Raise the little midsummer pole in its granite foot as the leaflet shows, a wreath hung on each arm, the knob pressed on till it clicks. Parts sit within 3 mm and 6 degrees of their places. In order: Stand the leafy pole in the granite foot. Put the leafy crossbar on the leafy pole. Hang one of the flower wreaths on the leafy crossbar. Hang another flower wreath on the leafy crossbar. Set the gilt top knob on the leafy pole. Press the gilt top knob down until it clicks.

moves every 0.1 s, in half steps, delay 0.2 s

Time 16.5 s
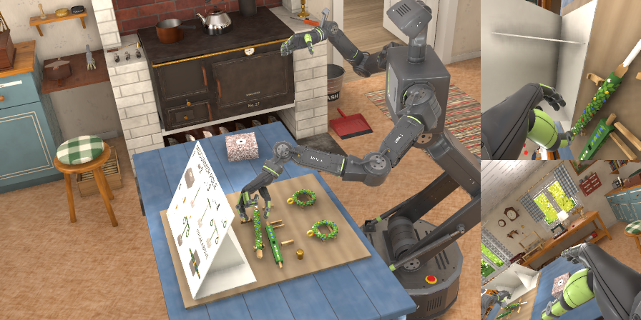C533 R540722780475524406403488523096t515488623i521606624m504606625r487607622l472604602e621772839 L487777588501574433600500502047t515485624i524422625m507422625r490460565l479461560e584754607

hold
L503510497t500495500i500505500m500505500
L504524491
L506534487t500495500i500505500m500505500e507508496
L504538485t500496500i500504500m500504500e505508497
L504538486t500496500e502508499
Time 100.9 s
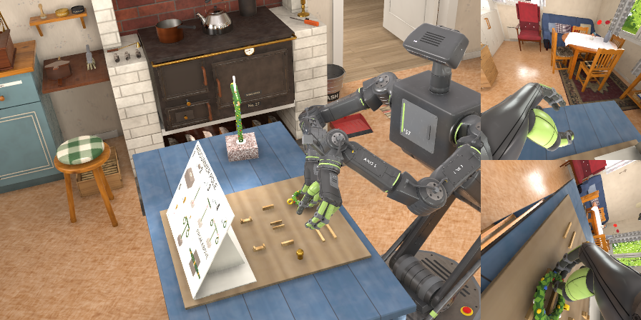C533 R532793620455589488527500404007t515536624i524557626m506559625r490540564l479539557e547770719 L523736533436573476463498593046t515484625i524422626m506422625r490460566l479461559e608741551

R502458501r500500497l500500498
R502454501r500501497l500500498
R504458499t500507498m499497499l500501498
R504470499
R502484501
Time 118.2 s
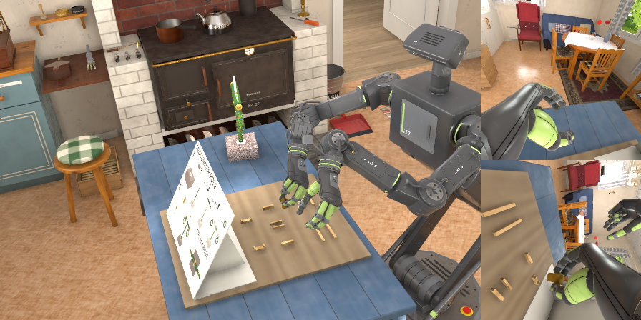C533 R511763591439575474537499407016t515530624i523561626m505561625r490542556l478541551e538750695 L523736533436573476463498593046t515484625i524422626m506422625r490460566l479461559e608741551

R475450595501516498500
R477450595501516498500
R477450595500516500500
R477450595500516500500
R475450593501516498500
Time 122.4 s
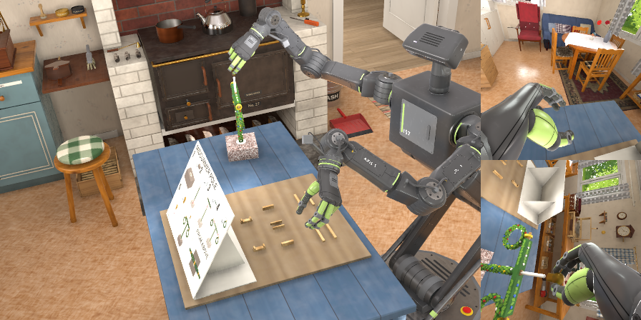C533 R477707717439577520466497406016t515530624i524561625m505561625r490543556l478541551e554726751 L523736533436573476463498593046t515484625i524422626m506422625r490460566l479461559e608741551

R504504499
R504504499
R504504499
R502504499
R502504499
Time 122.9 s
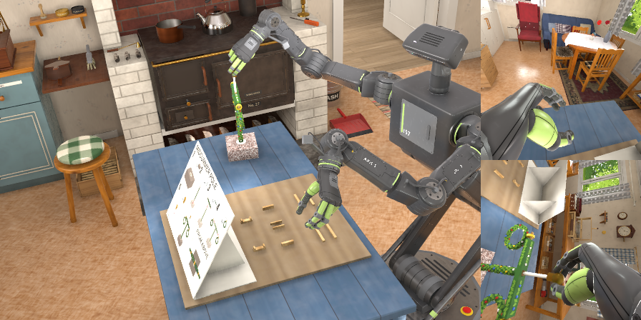C533 R477709717439577520466497406016t516530624i523561625m505560625r490543556l478541551e555727752 L523736533436573476463498593046t515484625i524422626m506422625r490460566l479461559e608741551

R502498499
hold
Rt499508498m501496498
hold
hold
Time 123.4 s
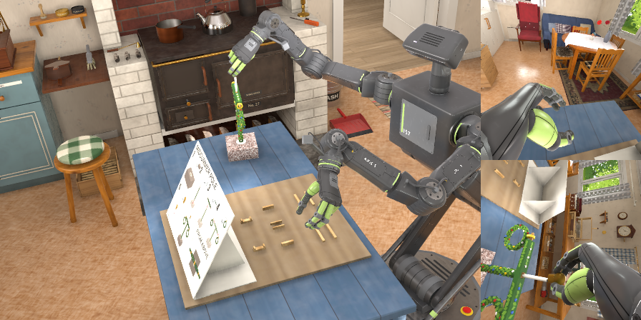C533 R476710717439577520466497406015t516531624i523560625m505560625r490543556l478541551e555727752 L523736533436573476463498593046t515484625i524422626m506422625r490460566l479461559e608741551

R504496499
hold
hold
hold
hold
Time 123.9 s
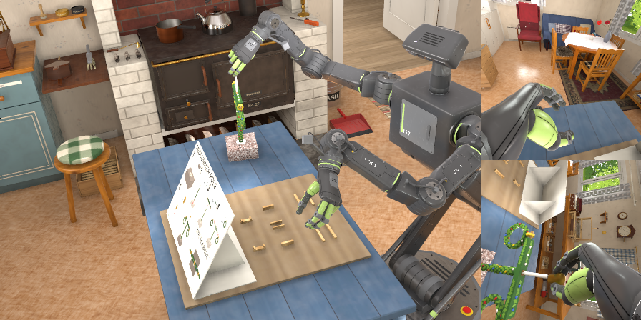C533 R477710717439577520466497406015t515530624i523560625m506561625r490543556l478541551e555727752 L523736533436573476463498593046t515484625i524422626m506422625r490460566l479461559e608741551

hold
R506490500488500505500
R510486503477502510500
R511492505476502512500
R512500503481502509500
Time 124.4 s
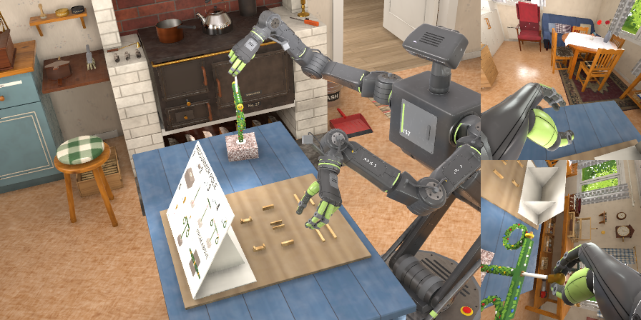C533 R477709717438577517466494406015t515530624i523560625m506561625r490543556l478541551e556728753 L523736533436573476463498593046t515484625i524422626m506422625r490460566l479461559e608741551

R508502500488502505500
hold
hold
Ri500497499
R502496499
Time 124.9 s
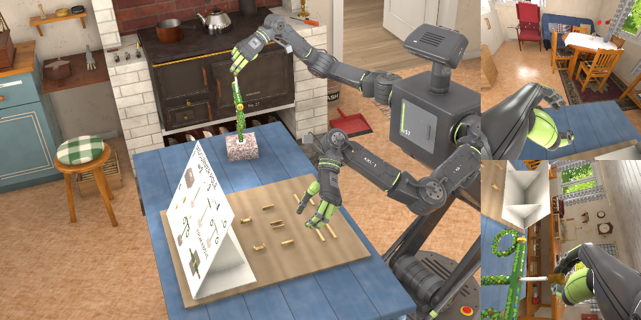C533 R478709718433574508465478409015t515530624i523560625m506561625r490543556l478541551e562731759 L523736533436573476463498593046t515484625i524422626m506422625r490460566l479461559e608741551

R502496499502502501500
R502498499502504499500
R503498497503506497500
R503498497505506497500
R503500497
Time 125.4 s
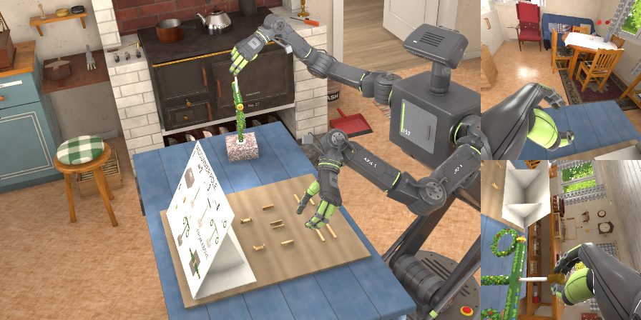C533 R478709717434574509464479409015t515531624i524560625m507561625r490543556l478541551e561730759 L523736533436573476463498593046t515484625i524422626m506422625r490460566l479461559e608741551

R503502497
R502502499
R504502501
R504502499
R504502499
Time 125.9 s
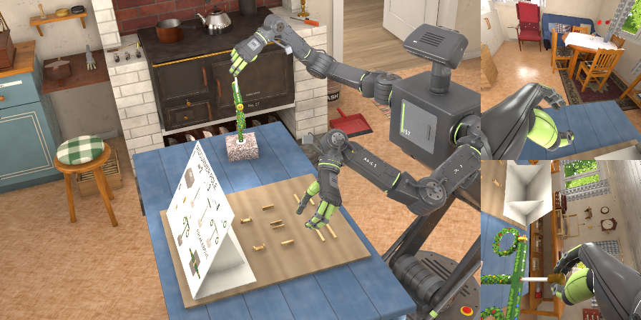C533 R478710717435575513461482410015t515531624i524560625m507561625r490543556l478541551e560730758 L523736533436573476463498593046t515484625i524422626m506422625r490460566l479461559e608741551

R502502499
R502502499
R502504499
R504504499
hold
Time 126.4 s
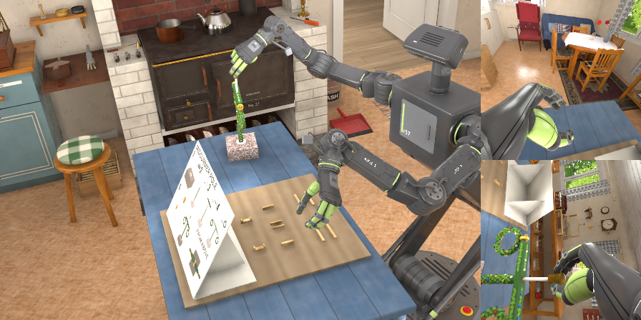C533 R478712717435575513461482410015t515531624i524560625m507561625r490543556l478541551e561731759 L523736533436573476463498593046t515484625i524422626m506422625r490460566l479461559e608741551

hold
hold
Rt500504499i500499500m500498499
Rt500501500i500499500m500499500
Rt500498500i500502500m500502500
Rt500496500i500504500m500504500
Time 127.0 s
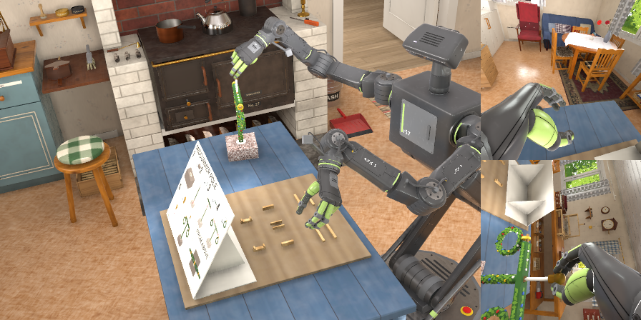C533 R478712717435575513461482410015t515530624i524560625m507561625r490543556l478541551e562731760 L523736533436573476463498593046t515484625i524422626m506422625r490460566l479461559e608741551

Rt500494500i500508500m500508500r500499502l500499501
Ri500508500m500507500r500497503l501497503
Rr500498506l501498505
Rt500499500r500499504
hold
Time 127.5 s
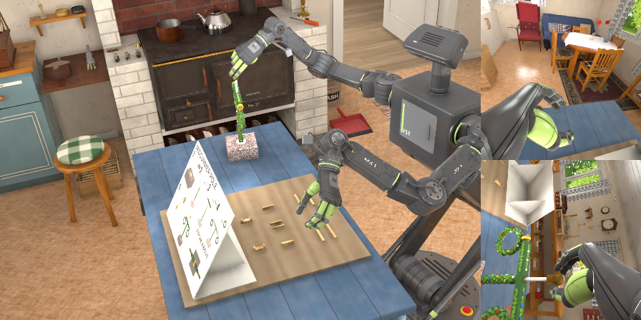C533 R478712717435575513461482410028t515524624i524567625m507568625r490541557l478540552e562731760 L523736533436573476463498593046t515484625i524422626m506422625r490460566l479461559e608741551

Rr500500502l500501503
Rl500500504
Rr500500502l500500503
Rr500500502
Rr500500502
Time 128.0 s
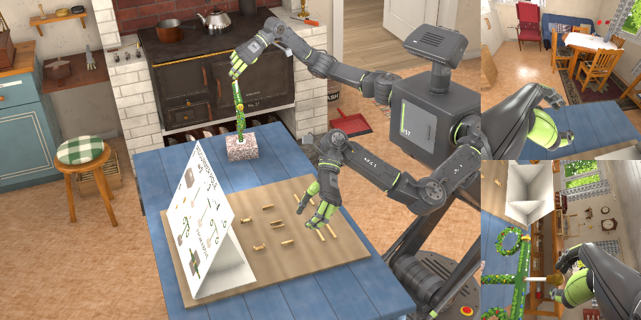C533 R478712717435575513461482410031t515523624i524570625m507570625r490540563l478539558e562731760 L523736533436573476463498593046t515484625i524422626m506422625r490460566l479461559e608741551

R504496499r500500502
R506494502
R508494502
Rt500505500i500497500m500496500
R504496499
Ri500497500m500496500
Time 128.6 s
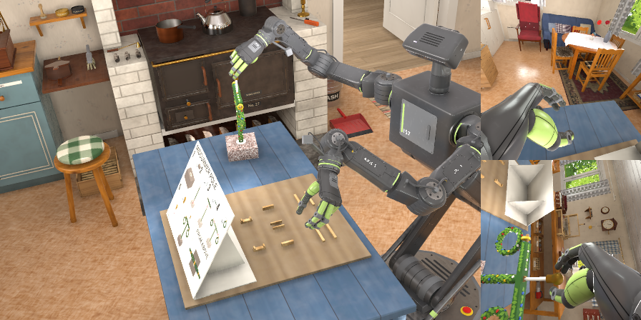C533 R478712717435575513461482410032t515523624i524570625m507570625r490540566l478539559e562731760 L523736533436573476463498593046t515484625i524422626m506422625r490460566l479461559e608741551

Rt500504500i500497500m500496500
Rt500504500i500497500m500496500
Rt500504500i500497500m500496500
Rt500499500i500496500m500495500
Rt500502499i499500500m500499499
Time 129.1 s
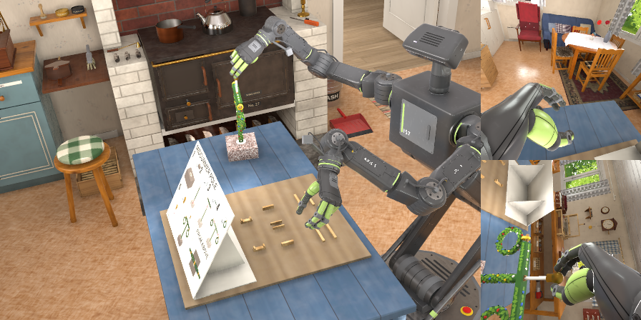C533 R478712718435575513461482410020t515530624i524565625m507564625r490540566l478539559e562731760 L523736533436573476463498593046t515484625i524422626m506422625r490460566l479461559e608741551

Rt501510497i499498499m500497498r500500499l501500499
Rt502518495i499496499m499496498r500500497l501500497
Rt501518495i499493498m499493497
Rt501515495r500500497l501500497
Ri499491498m500491497r500500497l501500498
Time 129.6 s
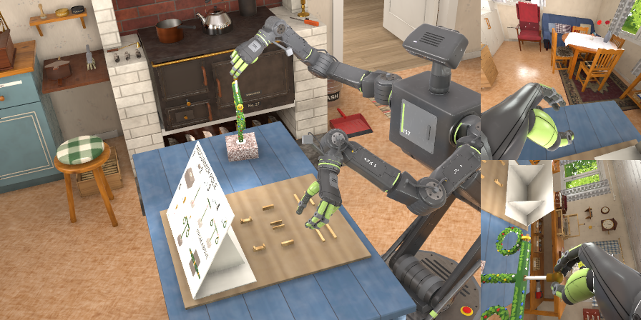C533 R478712717435575513461482410016t516532624i524565625m506563625r490540564l479539557e562731760 L523736533436573476463498593046t515484625i524422626m506422625r490460566l479461559e608741551

Ri499491497m500492497l500500498
Rr500500497l500500498
hold
Rt501515495r500501497l500501498
Rt502524491i498488496m500489495
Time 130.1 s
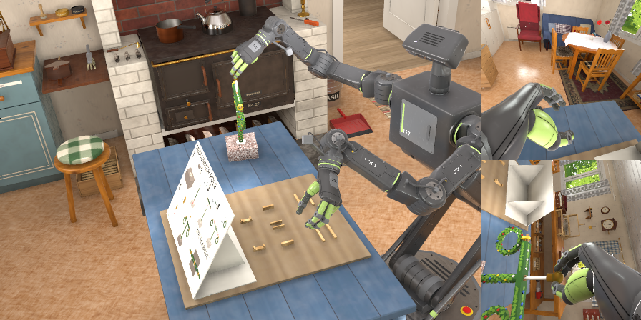C533 R478712717435575513461482410016t515532624i524564625m506562625r490540560l479539554e562731760 L523736533436573476463498593046t515484625i524422626m506422625r490460566l479461559e608741551

R504498499t503531487i497484495m499485493
R504500499t503532486i497484494r499501499l500501499
R504502499m499485493
R502506499i498483494r500501499l500501499
R502508499t503528488i498485495m501486494r500501499l500501499
R502510501t503529487i498484494m501485493
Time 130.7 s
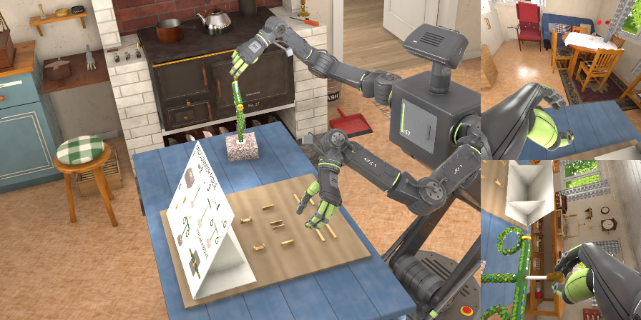C533 R479712717435575513461482410014t515534624i523564625m505561625r490541557l478541552e563731760 L523736533436573476463498593046t515484625i524422626m506422625r490460566l479461559e608741551

R500512500t504530486m500484492r500501499
R500516500
R500518500
R501510498
R505502495t505518492i497482493m500493497
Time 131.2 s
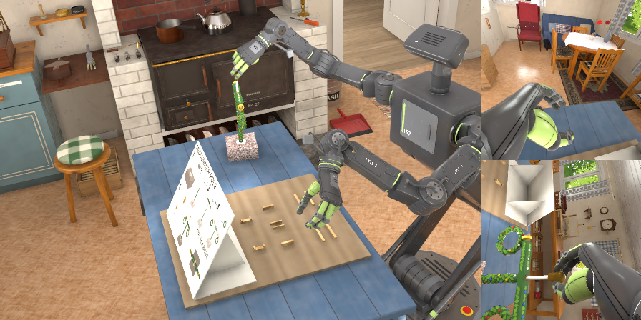C533 R479714717435575513461481410011t515536623i524562624m505561624r490543556l478542551e564731761 L523736533436573476463498593046t515484625i524422626m506422625r490460566l479461559e608741551

R510500494t504518491i498488496m500493498
Rt504518491
Rt504519490m500492497
Rt504520490i498489496m500491496
hold
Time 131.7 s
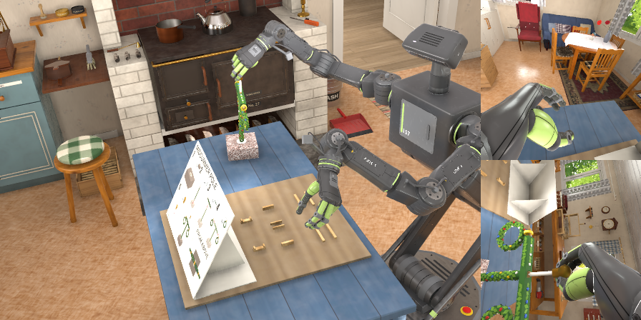C533 R478716718435575513461482410000t515547619i523555623m505552621r490543556l478542551e565732762 L523736533436573476463498593046t515484625i524422626m506422625r490460566l479461559e608741551

hold
Ri498487495m501492496
hold
hold
Rt503519490m500491496
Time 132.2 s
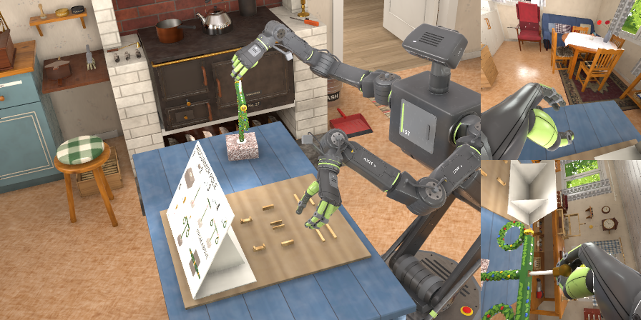C533 R478716718435575513461482410000t515549619i522556624m504550621r490543556l478542551e565732762 L523736533436573476463498593046t515484625i524422626m506422625r490460566l479461559e608741551

hold
R505496497
R502496499t502520489i498487495m500491495
R501496498
R498496499i498486494
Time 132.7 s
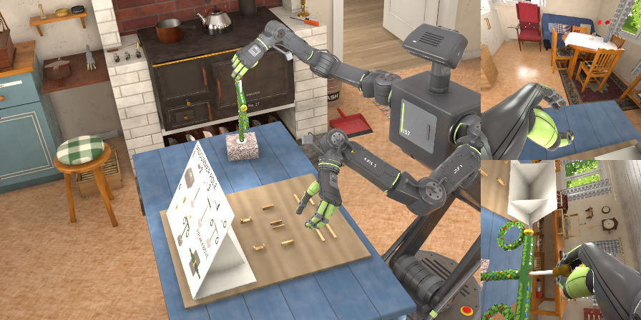C533 R478716718435575513461482410000t515549619i522555624m505550622r490543556l478542551e565732762 L523736533436573476463498593046t515484625i524422626m506422625r490460566l479461559e608741551

R498496501t500521489
R498498501
R498498501
R498496501m497490494
R497496503t499521488
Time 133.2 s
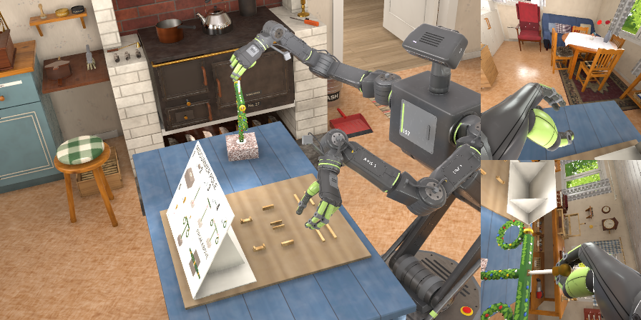C533 R476716718435575513461482410000t517549620i523556624m508550623r490543556l478542551e564732761 L523736533436573476463498593046t515484625i524422626m506422625r490460566l479461559e608741551

R497496503500500500500
R497496503i497486494
R497496503
R497498503
Rt499522487i498485494
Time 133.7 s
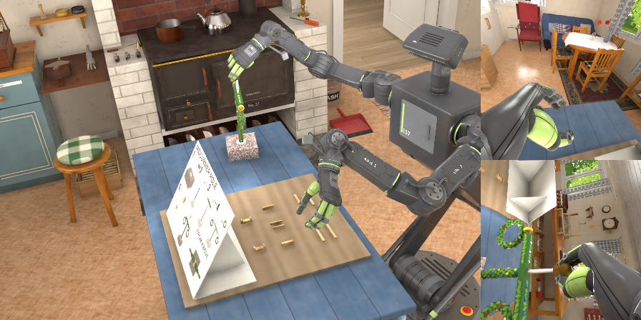C533 R474716719435575513461482410000t517549620i523556624m508550623r490543556l478542551e562732760 L523736533436573476463498593046t515484625i524422626m506422625r490460566l479461559e608741551

R501498498t502521488
Rm497489494
Rt498493505i499497501m499500503r500498510l501497509
Rt497479504i499510501m500513502
Rt497468504i500517500m499526502
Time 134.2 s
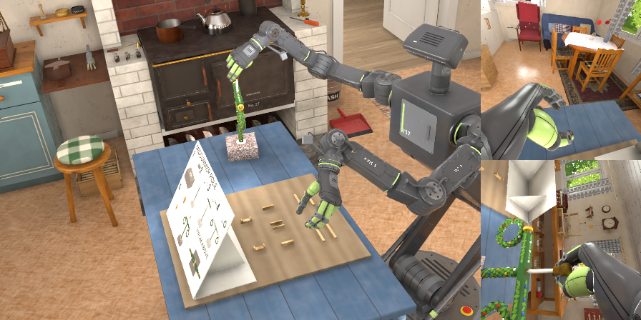C533 R473717720435575513461482410000t518550620i525554624m508550623r490543556l478542551e562732760 L523736533436573476463498593046t515484625i524422626m506422625r490460566l479461559e608741551

Ri500519499l500500502
Rt500485500i500514500m499514500
hold
hold
hold
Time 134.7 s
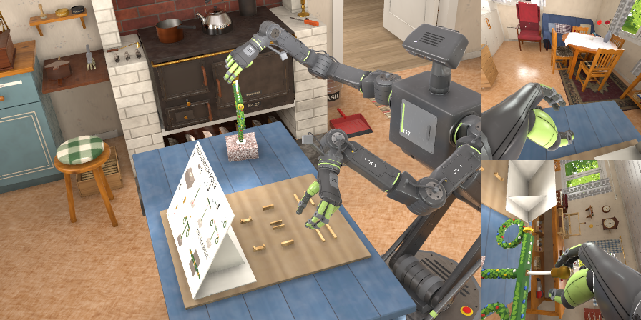C533 R473717720435575513461482410041t515519625i524574625m507575626r490541566l479539560e562732760 L523736533436573476463498593046t515484625i524422626m506422625r490460566l479461559e608741551

hold
R502490499
R503476497
R502458494498500499500
R498438491495502497500
R499434487487506493500
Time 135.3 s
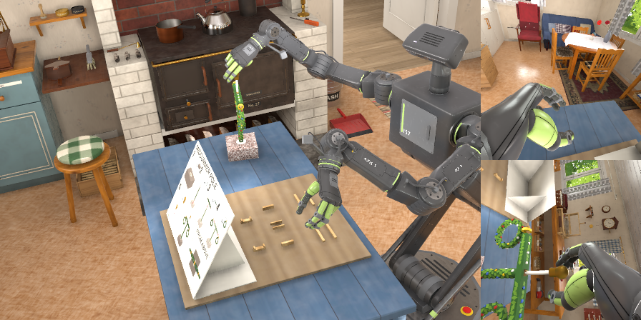C533 R473715720435575513461482410044t515517625i524576626m507576625r490541566l479539560e561731759 L523736533436573476463498593046t515484625i524422626m506422625r490460566l479461559e608741551

R500450485478510488500
R502470486473512487500
R504480486471512486500
R503486488471510484500
R504490486471510484500
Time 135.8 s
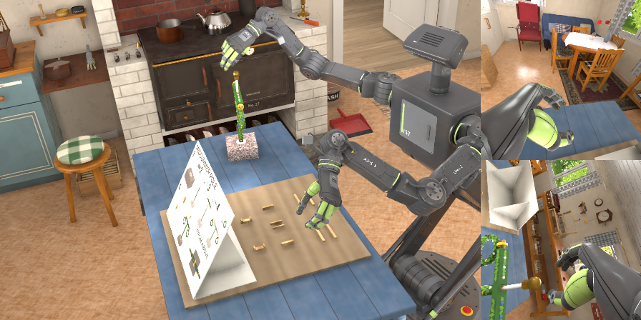C533 R472702716442582504454472416044t515517625i524576626m507576625r490541566l479539560e553726749 L523736533436573476463498593046t515484625i524422626m506422625r490460566l479461559e608741551

R504490485471512486500
R504490485471512486500e498496499
R504490486471510484500
R505490489473510485500
R505490489474510487500
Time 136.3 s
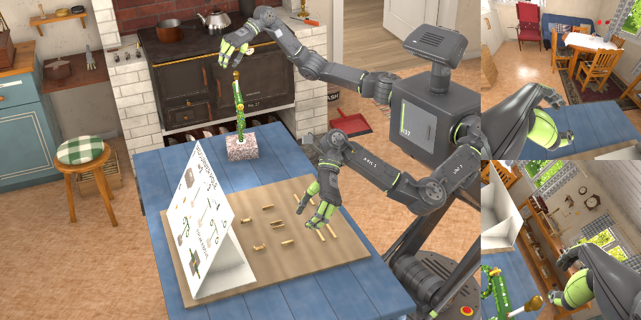C533 R473700712455588486441458431044t515517625i524576626m507576625r490541566l479539560e552725748 L523736533436573476463498593046t515484625i524422626m506422625r490460566l479461559e608741551

R503492490480508491500
R503494495487506494500
hold
hold
R502498499
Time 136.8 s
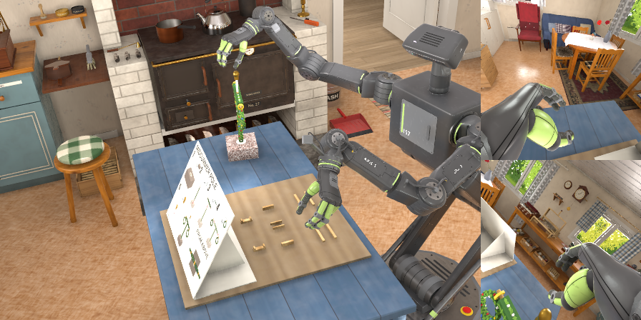C533 R473699710463588471431453445044t515517625i524576626m507576625r490541566l479539560e552726747 L523736533436573476463498593046t515484625i524422626m506422625r490460566l479461559e608741551

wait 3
Rt509505500i500508500m500503501r500499501
Rt537523495i501523498m500520503r500499512l500499503
Rt551545480i502546487m499546498r497516542l498504524
Rt541561464i502550479m498561484r493564551l489533543
Rt506564455i501538479m498548480r492597522l485572530
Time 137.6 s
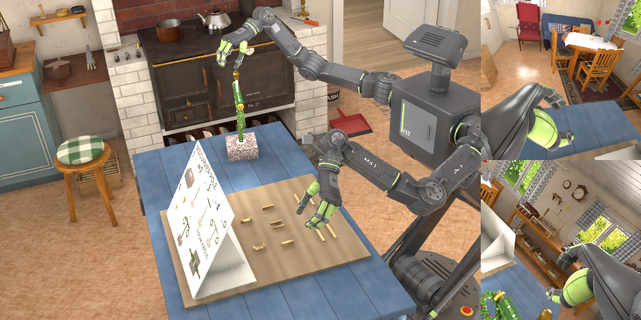C533 R473699709463588471431453446045t529524625i524586626m507582627r490539569l479539560e552726748 L523736533436573476463498593046t515484625i524422626m506422625r490460566l479461559e608741551

Rt488544468i500518487r495585489l485574503
Rt485523483i500507493m499511491l489545486
Rt493507495i500504495m499508492r500513488
R504498499t496502499i501504495r500505495l498507493
R504510499t498500501
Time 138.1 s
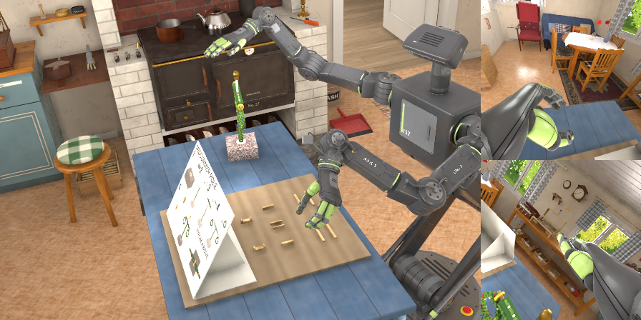C533 R473699709463588471431453446027t559601576i526639602m505647608r482640602l463615593e552726748 L523736533436573476463498593046t515484625i524422626m506422625r490460566l479461559e608741551

R504524499t499500501l499504496
R504540501t500501500
R504554501
R505562503
R505566503t496502500
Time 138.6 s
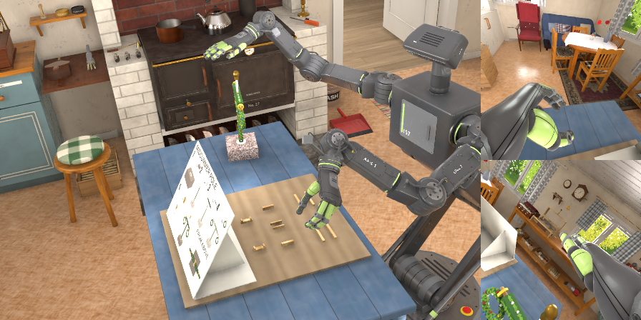C533 R473704709463588471431453446030t556603575i527643597m504653602r482645597l460622585e554729751 L523736533436573476463498593046t515484625i524422626m506422625r490460566l479461559e608741551

R506560502t499500500
R504550499498498499500t496502500
R504538499t502499500
R504526501
R504512501
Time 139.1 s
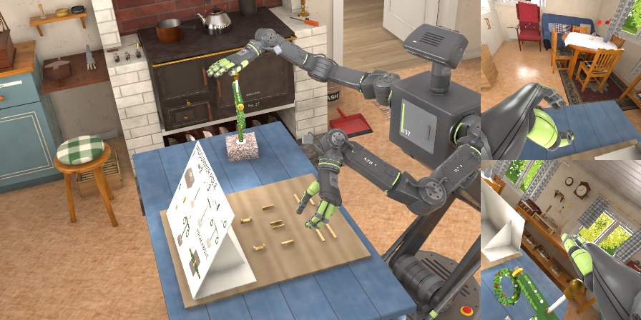C533 R474721710463588471431453446029t554604575i527643597m504653602r482645597l460622585e562735760 L523736533436573476463498593046t515484625i524422626m506422625r490460566l479461559e608741551

Rt501500500
hold
hold
R502500499
R502504499t501500500
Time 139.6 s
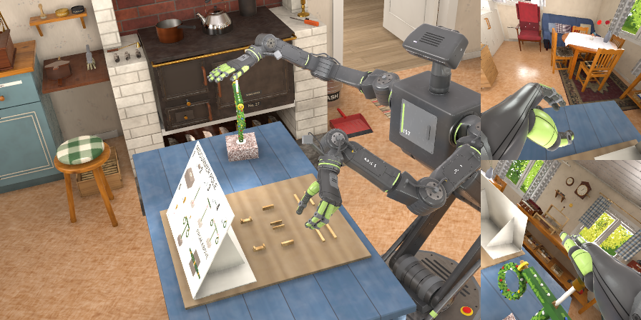C533 R474725710463588470431453445029t556604575i527643597m504653602r482645597l460622585e565736762 L523736533436573476463498593046t515484625i524422626m506422625r490460566l479461559e608741551

R504510499
R504512501t499500500
R504512499t497501500
R502510499
R502512499t499501500
